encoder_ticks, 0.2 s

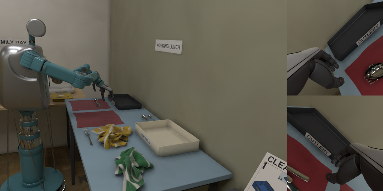R joints 73 14 -82 81 33 -75 71, 575 -28 66, 0 0 -100, 100 0 0, 30, tips 15 25 124, 21 69 125, 4 70 125. L joints 39 31 -29 102 25 -84 31, 553 236 88, 0 0 -100, -100 0 0, 30, tips 15 -25 124, 21 -69 125, 4 -71 125. Torso joints 344. Base. Camera 160 -1744 551, 38 89 -24, 92 -38 5
2873,2206,1116,2968,2424,1200,2856,30,15,25,124,21,69,125,4,70,125,2489,2396,1722,3213,2327,1094,2403,30,15,-25,124,21,-69,125,4,-71,125,344,0,0,2048

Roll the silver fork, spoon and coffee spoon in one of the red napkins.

2868,2206,1115,2961,2419,1209,2855,27,15,28,124,21,67,125,4,69,125,2493,2380,1711,3192,2312,1107,2405,25,15,-26,124,21,-67,125,4,-69,125,344,0,0,2048
